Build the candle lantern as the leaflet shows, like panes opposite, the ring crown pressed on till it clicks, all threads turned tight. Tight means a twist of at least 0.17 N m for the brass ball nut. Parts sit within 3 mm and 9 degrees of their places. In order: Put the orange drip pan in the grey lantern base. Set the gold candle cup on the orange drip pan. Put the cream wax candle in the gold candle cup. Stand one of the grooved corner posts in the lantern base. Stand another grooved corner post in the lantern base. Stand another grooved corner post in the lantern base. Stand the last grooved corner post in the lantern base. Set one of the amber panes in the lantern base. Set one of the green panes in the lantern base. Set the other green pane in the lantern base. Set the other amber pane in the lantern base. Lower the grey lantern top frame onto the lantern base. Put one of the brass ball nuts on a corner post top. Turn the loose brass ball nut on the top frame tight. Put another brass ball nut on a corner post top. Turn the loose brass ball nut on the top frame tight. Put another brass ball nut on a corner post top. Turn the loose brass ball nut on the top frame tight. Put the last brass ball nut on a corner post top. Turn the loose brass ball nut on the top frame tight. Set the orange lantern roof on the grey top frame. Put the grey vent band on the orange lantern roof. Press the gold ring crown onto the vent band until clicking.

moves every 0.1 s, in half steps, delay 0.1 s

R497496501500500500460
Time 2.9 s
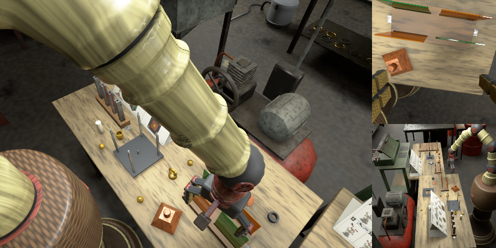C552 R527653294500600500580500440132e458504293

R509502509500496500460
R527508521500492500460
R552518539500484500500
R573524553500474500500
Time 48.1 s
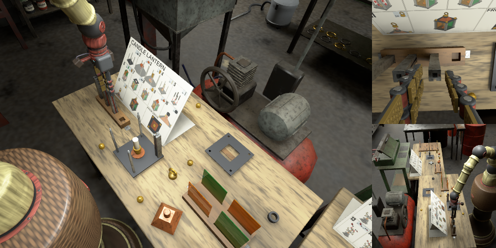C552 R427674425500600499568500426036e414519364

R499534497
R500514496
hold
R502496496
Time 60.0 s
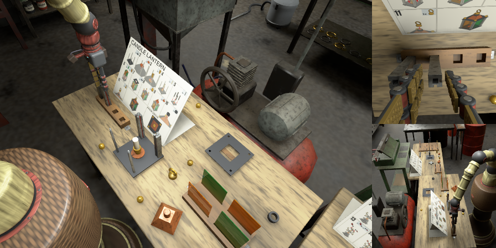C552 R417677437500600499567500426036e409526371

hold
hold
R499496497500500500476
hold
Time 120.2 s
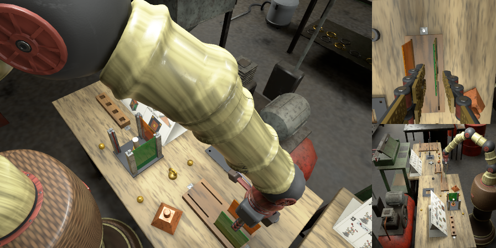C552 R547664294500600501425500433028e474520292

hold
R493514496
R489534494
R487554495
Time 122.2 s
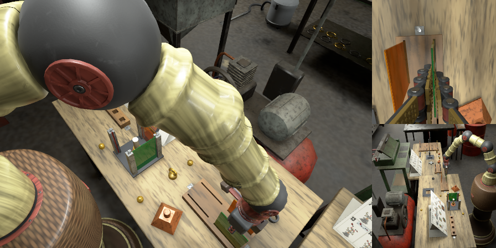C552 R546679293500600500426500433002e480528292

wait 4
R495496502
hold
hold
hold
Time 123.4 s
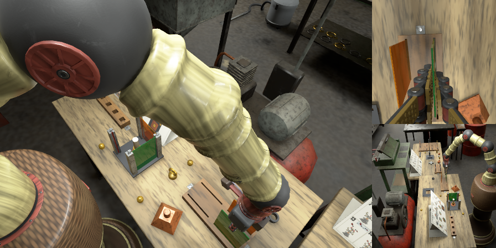C552 R545671294500600500427500432002e475522293

R443420551500482500500
R429434564500476500500
R421448571500470500500
R420452573501468503500
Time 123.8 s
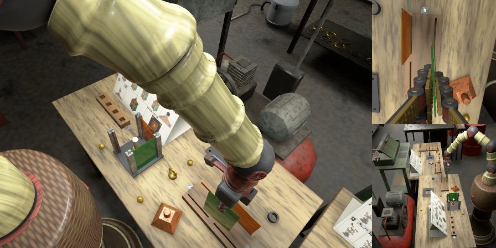C552 R532658307501600500438500422002e461510299

R419454574501464503500
R419454574501460503500
R417454573502458501500
R417454573502456501500
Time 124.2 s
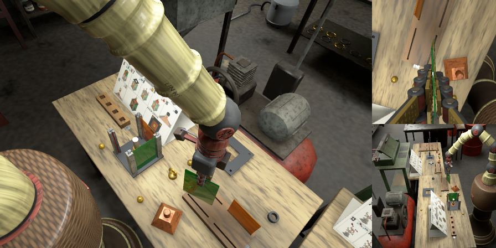C552 R516649322501600499461500408002e447502304

R417454573502454501500
R417454573501452503500
R420452573501452503500
R420452573501454503500
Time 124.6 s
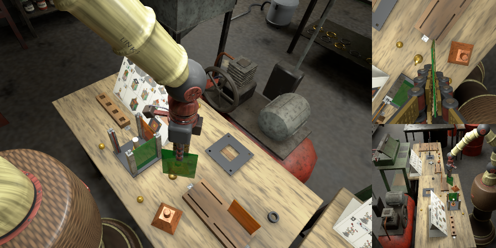C552 R500640337501600499493499400002e433495307

R419454574502454501500
R419456574502452501500
R419458574501452503500
R417462573501454503500
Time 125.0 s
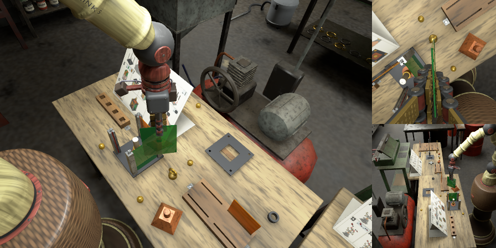C552 R483632352501600499525499403002e421491307

R418474576501456503500
R415488577501458503500
R414496579503460504500
R414500579504464502500
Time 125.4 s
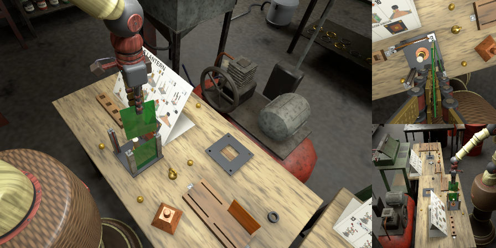C552 R466629368501600499552499415002e414490309

R418508576502468501500
R424518568501474503500
R448530547501482503500
R474538522
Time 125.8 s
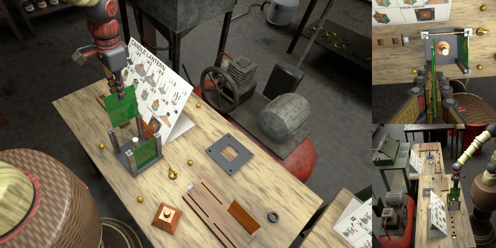C552 R452632381501600499567498425002e413491316

R495528504504498502500
hold
hold
hold
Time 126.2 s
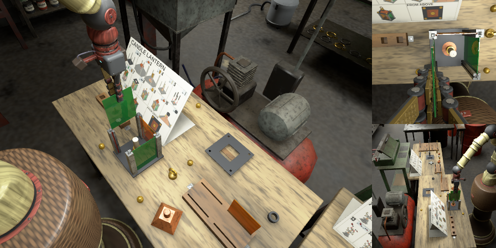C552 R451636382500600500567500426002e414492318

hold
hold
hold
R502498496
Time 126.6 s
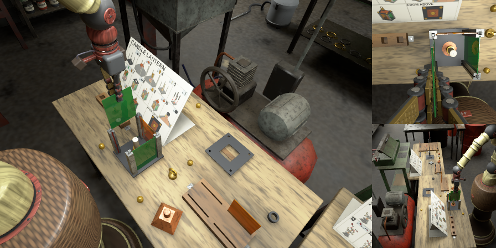C552 R451636383500600500567500426002e414493318

R503498495
hold
hold
R501496498
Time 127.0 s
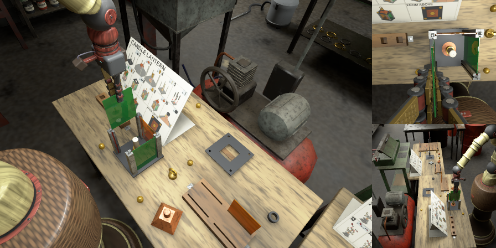C552 R451636382500600500567500426002e414493318

hold
R501494498
R500492500
R500490500502502501500
R500492500
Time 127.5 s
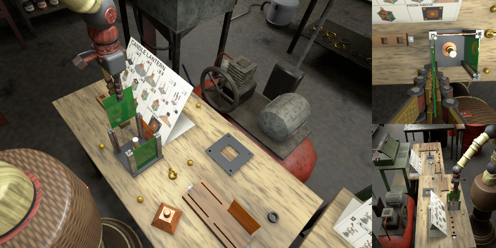C552 R451636383500600500567500426002e414492318

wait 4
R500496496
hold
hold
R500496496
hold
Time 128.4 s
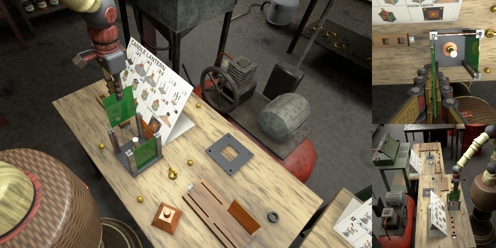C552 R451635383500600501567501425002e414492318

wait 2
R500500496
R500504496500498500500
R499506497
R501506498
R501506498
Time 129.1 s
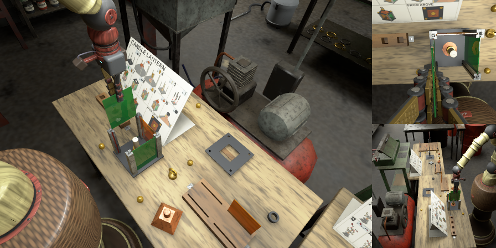C552 R451637383500600500567501426002e415493319

R502508496
R500506496
R500506496
hold
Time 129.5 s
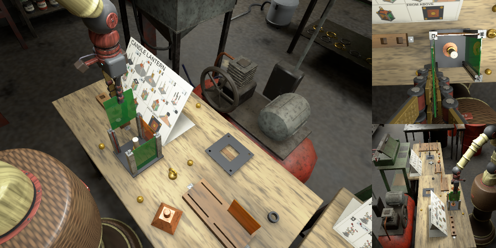C552 R451639383500600500567501426002e415494320

hold
R501496498
hold
hold
R499520497
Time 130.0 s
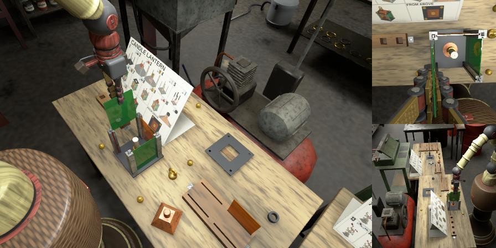C552 R451640383500600500567501426002e415494320

R499546497
R500574496
R502586496
R502596496
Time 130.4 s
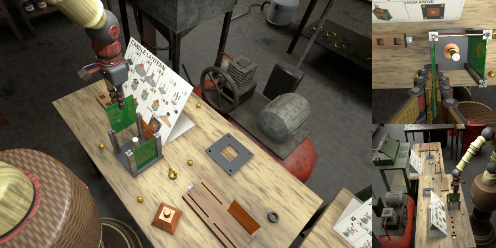C552 R451651383499600500567500426002e421499329

R502594496
R500580496
R500564496
R499540497
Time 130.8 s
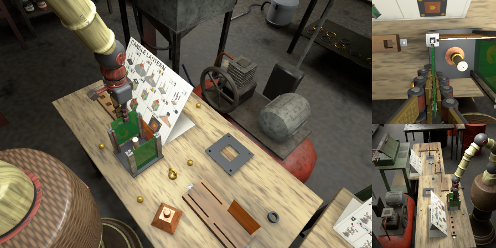C552 R452669383499600500567501426002e427509340

R500524496
hold
R501500498
hold
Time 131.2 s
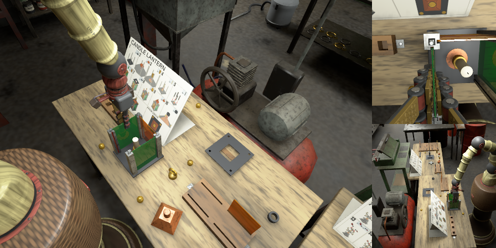C552 R452674383500600501567501426002e428511342

hold
hold
R500496496501500498510
R500496496501500498508
hold
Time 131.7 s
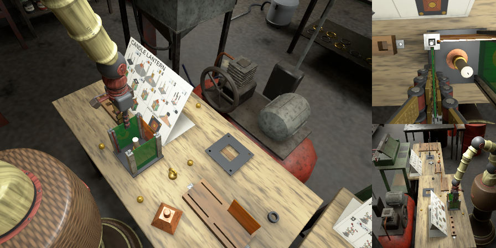C552 R452674383500600501567500426002e428511342

hold
hold
hold
hold
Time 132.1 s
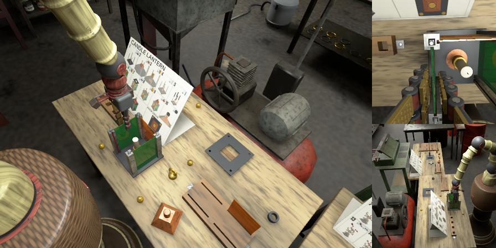C552 R452674383500600501567500426014e428511342

hold
R499472497
R505446496502502501514
R523428483502506501500
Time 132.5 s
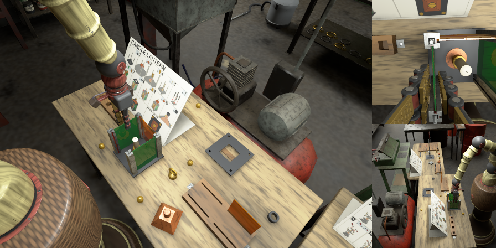C552 R452669383500600501567501426014e426508339

R544430460499512502500
R572448443499520502500
R588470434500528500500
R595486429498534499500
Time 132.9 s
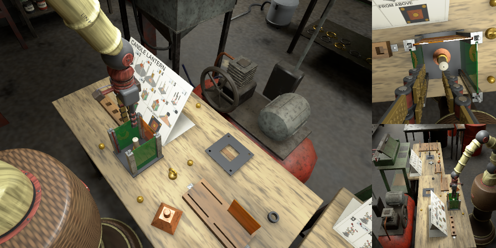C552 R464659373499600502557502418028e428502328

R596492427498538499500
R595496426498542499500
R593498425498544499500
R595502426498546499500
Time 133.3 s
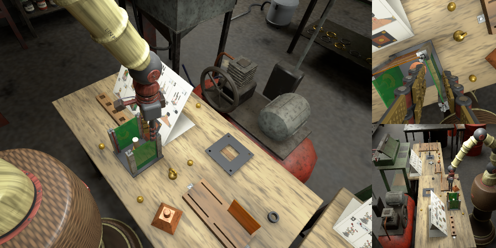C552 R483658359499600502532502405028e437502321

R595504426498548499500
R595508426496550498500
R596506427496552498500
R595506426496552498500
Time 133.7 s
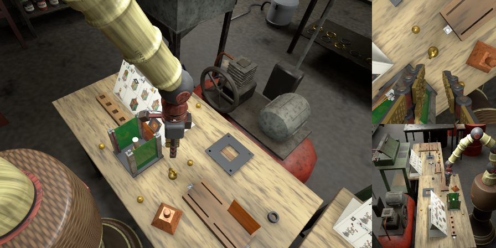C552 R503660345499600501499501400028e448506316

R595506426498550499500
R593506425498550499500
R594506428498550499500
R594506428496548498500
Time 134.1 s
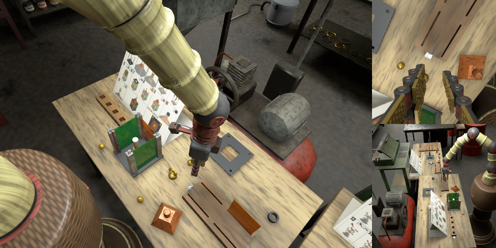C552 R522661330499600501464501407028e459510310

R594506428497544496500
R591508429499542497500
R593506430499540497500
R591506429498534499500
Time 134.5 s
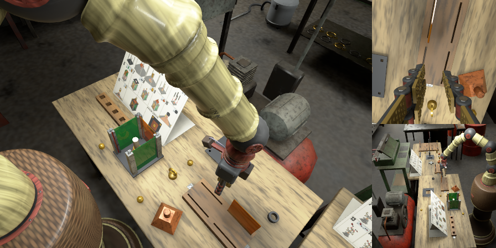C552 R541663315500600501438500421028e470517303

R586504433498530499500
R571504445498522499500
R549502460499514497500
R523498478499506497500
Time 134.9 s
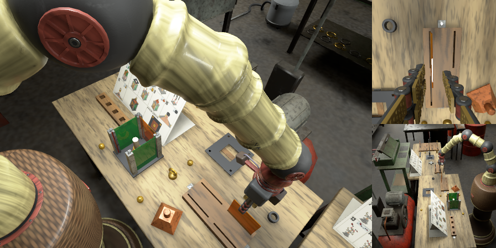C552 R556664304499600501427500432028e479524297

hold
hold
hold
hold
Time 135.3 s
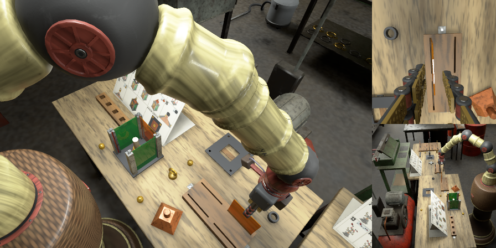C552 R557664303500600500426500433028e479524297

hold
hold
R496496503
hold
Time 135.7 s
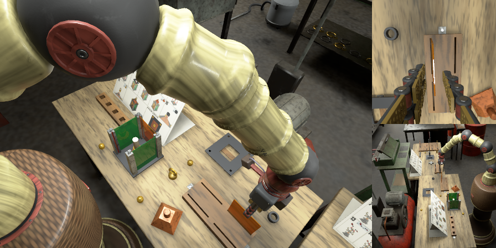C552 R557664303500600500426500433028e479524297

hold
hold
R500514504
R504534509
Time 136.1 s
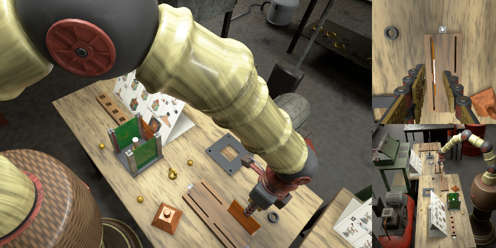C552 R557665304500600500426500433028e479525297

R504554509
R503558504
R498550499
R496532498
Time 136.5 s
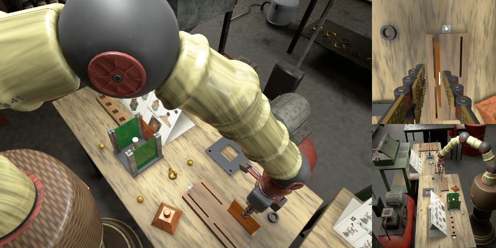C552 R559677305499600500426500433028e485532298

R496514500
hold
hold
R496496498500502500472
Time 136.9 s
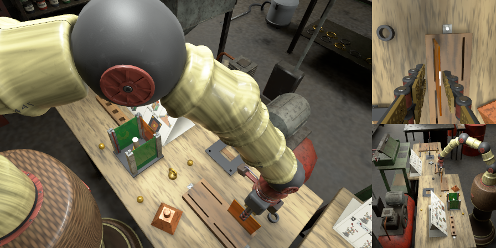C552 R558679305500600500426500433028e485534299

hold
R498498499
hold
hold
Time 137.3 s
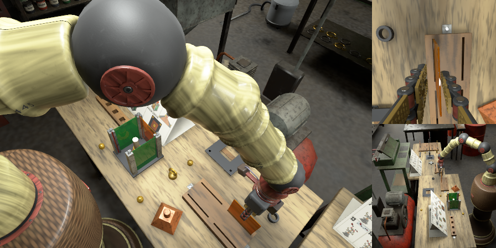C552 R559679305500600500425500433014e486534298

hold
hold
hold
hold
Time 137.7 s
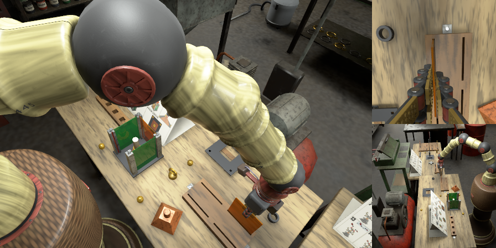C552 R559679305500600500425500433002e486534298

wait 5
R496494500
hold
hold
hold
R498470499
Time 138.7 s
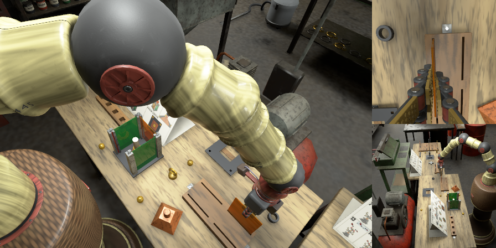C552 R558679305500600500425500433002e485534298

R493444501
R476420510
R449416523
R425422537
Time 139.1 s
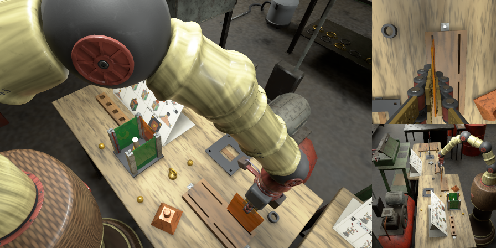C552 R554666307501600501425501433002e478524299

R409436546
R400448551
R399452552
R400454551
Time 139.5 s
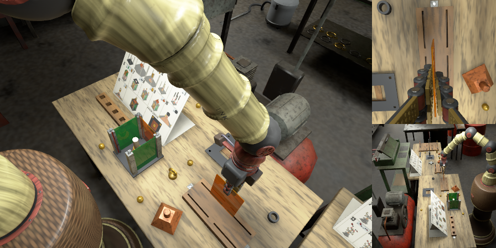C552 R535655317501600500425501433002e462510303

R398454550
R397454551
R397454551
R397454551
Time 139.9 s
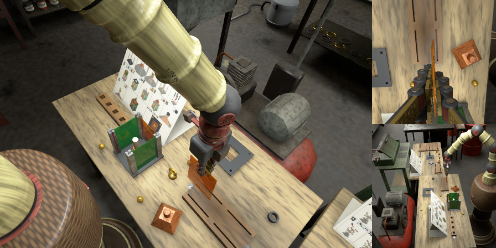C552 R515646327501600500425501433002e446501306

R399454552502498501500
R399452552
R399454552
R399454552
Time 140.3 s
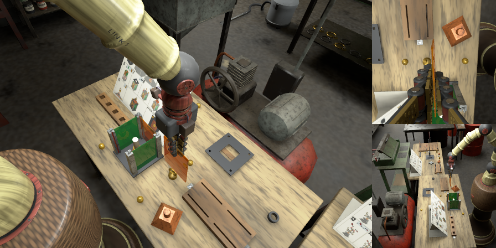C552 R495637338502600500426501433002e428493306

R397456551
R396460553
R396468553
R394476554
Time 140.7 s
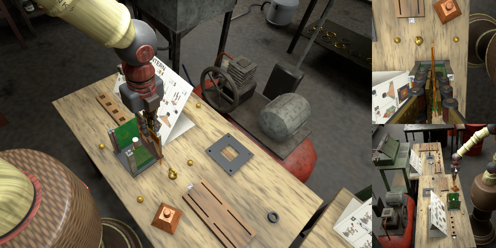C552 R475630348502600500426501433002e413489302

R395486555
R399502552
R406520547
R435534531
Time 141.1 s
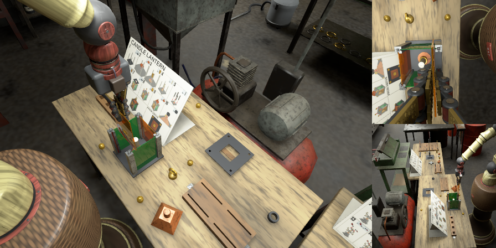C552 R454630359502600500426501433002e406488301

R466542516
R489530503
hold
hold
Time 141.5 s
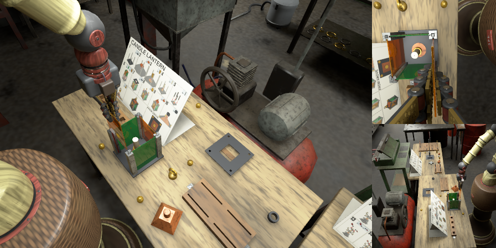C552 R450637362500600501426501433002e408490304

hold
hold
hold
R503498499
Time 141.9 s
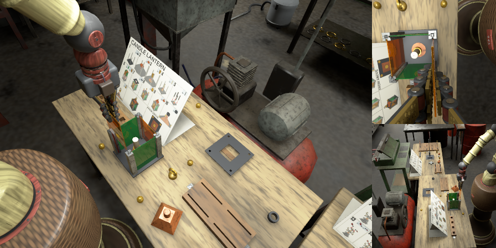C552 R450637362500600501426501433002e408490304

R505498498
R505498496
R503498495
hold
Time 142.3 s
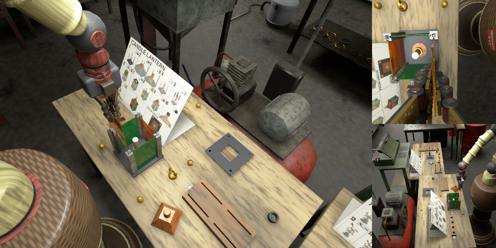C552 R450637362500600501426501433002e408490305

hold
hold
R501500498
R502504496
R500508496
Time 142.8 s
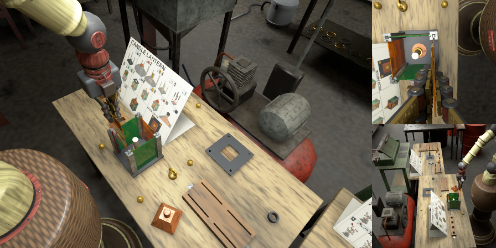C552 R450638362500600501426501433002e409490305

R500508496
R499508497
R499508497
R501508498
